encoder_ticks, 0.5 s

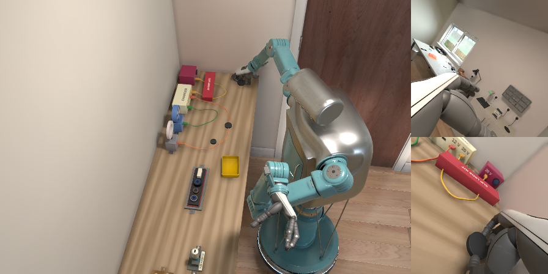R joints 42 95 -115 61 61 25 66, 176 -768 -2, 0 0 -100, 82 -57 0, 25, tips 16 19 106, 16 75 107, 6 44 70. L joints 68 -2 9 129 103 90 -109, 394 482 561, 74 66 -15, 66 -75 -4, 96, tips 15 12 123, 21 -106 124, 4 -106 125. Torso joints 317. Base. Camera 634 1013 1691, -8 -64 -77, -98 17 -4
2522,3126,735,2741,2744,2328,2798,25,16,19,106,16,75,107,6,44,70,2826,2022,2147,3518,3223,3069,806,96,15,12,123,21,-106,124,4,-106,125,317,0,0,2048

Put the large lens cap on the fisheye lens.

2656,3308,819,2989,2748,2134,2625,10,17,27,105,17,67,105,6,44,65,2826,2022,2146,3517,3222,3069,806,96,15,12,123,21,-106,124,4,-106,125,317,0,0,2048
